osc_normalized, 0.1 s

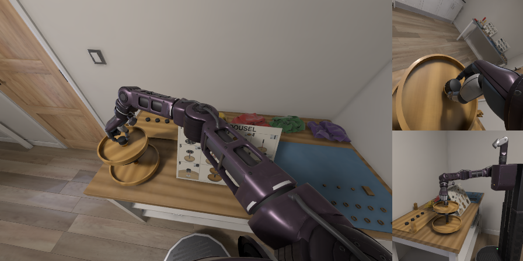R 551 175 218, 0 0 -100, 0 100 0, 16, tips 14 19 105, 13 59 105, 5 37 59, -8 35 52, -18 34 47. Base. Head -16 46. Camera 130 -22 630, 67 -19 -72, -28 -96 0

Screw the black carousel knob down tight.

[0.000, 0.000, 0.000, 0.000, 0.000, 0.000, 0.47, 0.005, -0.019, 0.000, 0.001, 0.019, 0.000, 0.000, 0.000, 0.000, 0.000, 0.000, 0.000, 0.000, 0.000, 0.000, 0.000, 0.000, 0.000, 0.000, 0.000]
